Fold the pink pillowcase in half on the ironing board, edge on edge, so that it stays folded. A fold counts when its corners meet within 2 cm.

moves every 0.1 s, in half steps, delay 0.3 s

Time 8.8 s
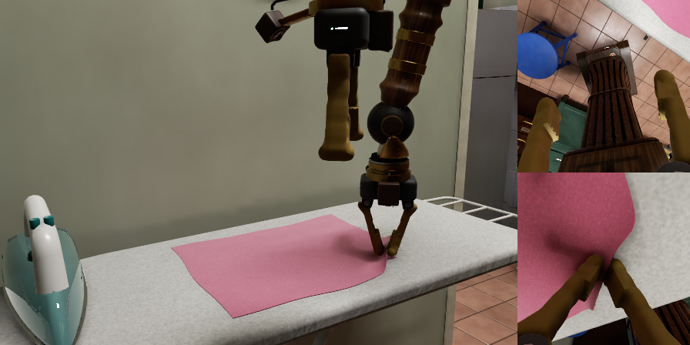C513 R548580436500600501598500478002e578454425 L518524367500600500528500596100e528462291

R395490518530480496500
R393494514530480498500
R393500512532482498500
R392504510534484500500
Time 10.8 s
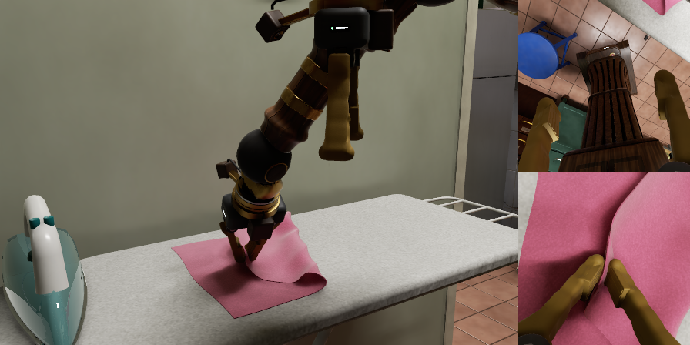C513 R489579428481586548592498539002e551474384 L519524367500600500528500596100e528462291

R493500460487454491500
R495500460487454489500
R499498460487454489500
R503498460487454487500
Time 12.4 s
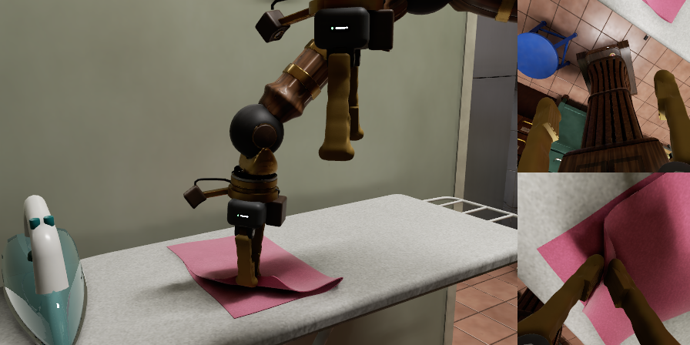C513 R492580406494600502525500597002e558475413 L519524367500600500528500596100e528462291

hold
R504498494500500500527
R501496490
R501490484
R501480484
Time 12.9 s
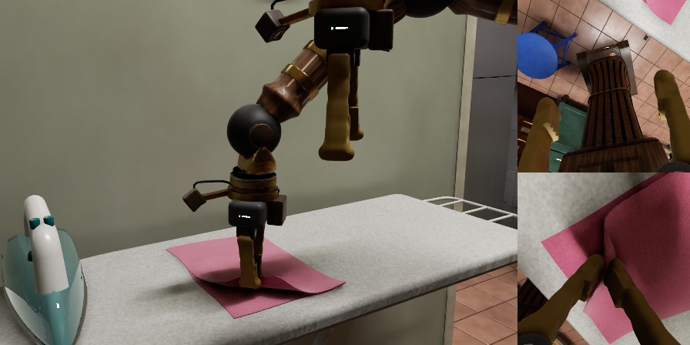C513 R493580405496600501523500597002e558476413 L519524367500600500528500596100e528462291

R501464486502500502500
R501454492
R504460494
hold
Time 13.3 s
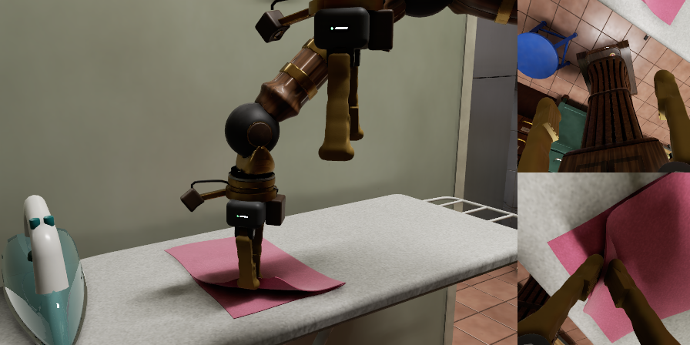C513 R492578403496600501523500597016e558474412 L519524367500600500528500596100e528462291

R504490498
R504496500
hold
hold
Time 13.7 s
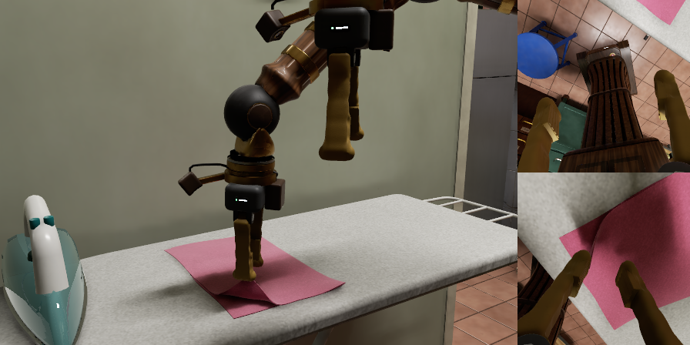C513 R492573402495600502523500597030e559471412 L519524367500600500528500596100e528462291

R503460492500500500530e492520499
R501420486e500498496
R498386478e505480492
R498382478
R501414482
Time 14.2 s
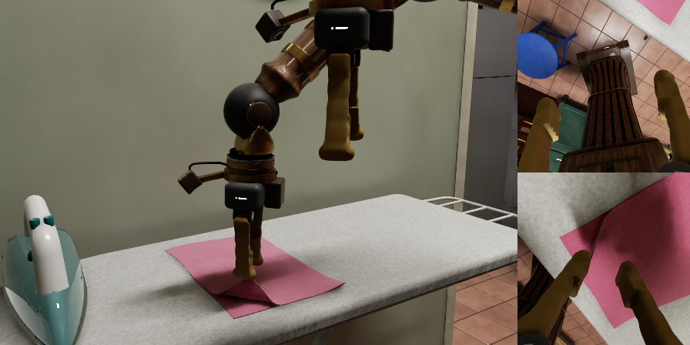C513 R492571402495600501523500597040e560469412 L518524367500600500528500596100e528462291

R501452492
hold
hold
hold
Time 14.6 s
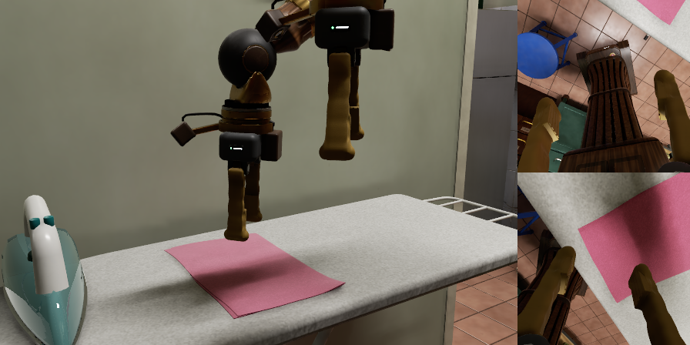C513 R491554399495600501523500597060e563461411 L519524367500600500528500596100e528462291

R506498498
hold
hold
hold
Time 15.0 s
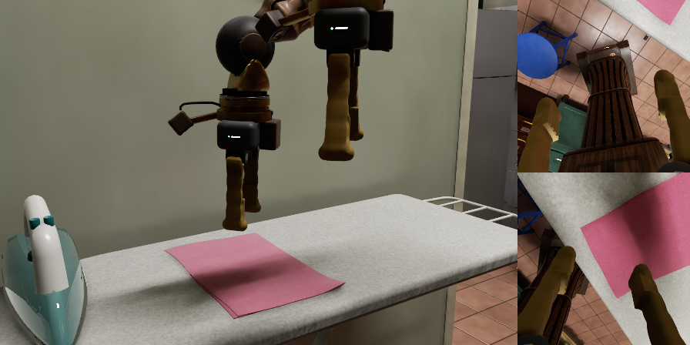C513 R491553399495600501523500597060e564461411 L519524367500600500528500596100e528462291

hold
hold
hold
hold
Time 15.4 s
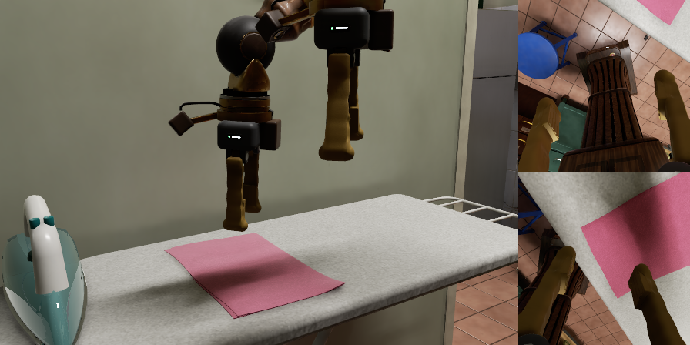C513 R491553399495600501523500597060e564461411 L519524367500600500528500596100e528462291

hold
hold
hold
hold
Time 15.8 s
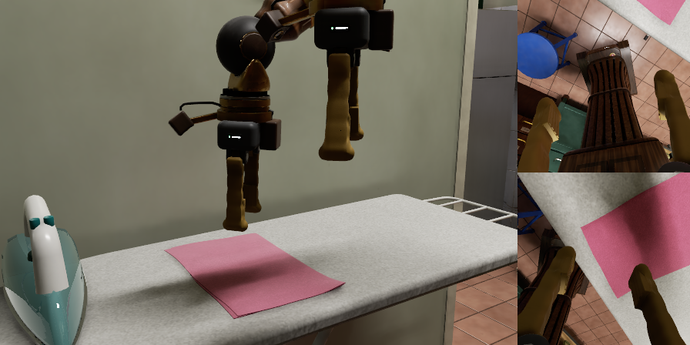C513 R491553399495600501523500597060e564461411 L519524367500600500528500596100e528462291

done
